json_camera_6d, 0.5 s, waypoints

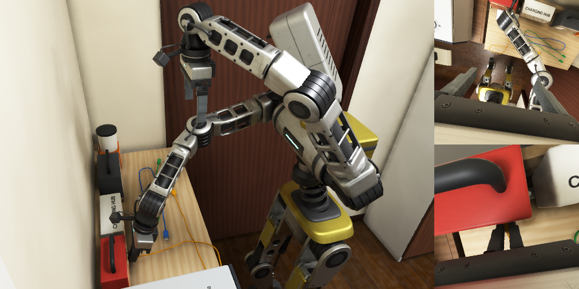R -253 335 1040, -36 82 45, -28 -55 78, 10. L -55 -96 851, -5 82 57, -30 -55 78, 110. Base. Camera 1777, 5 -82 -57
{"right": {"position": [-0.253, 0.335, 1.040], "rotation": [-0.890, -0.155, -0.428, -0.281, -0.553, 0.785], "gripper": 0.010}, "left": {"position": [-0.055, -0.096, 0.851], "rotation": [-0.952, 0.136, -0.275, -0.303, -0.554, 0.775], "gripper": 0.110}, "base": [0.000, 0.000, 0.000]}

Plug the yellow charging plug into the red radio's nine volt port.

{"right": {"position": [-0.253, 0.335, 1.040], "rotation": [-0.888, -0.162, -0.431, -0.282, -0.549, 0.787], "gripper": 0.023}, "left": {"position": [-0.055, -0.096, 0.851], "rotation": [-0.952, 0.136, -0.275, -0.303, -0.554, 0.775], "gripper": 0.110}, "base": [0.000, 0.000, 0.000]}
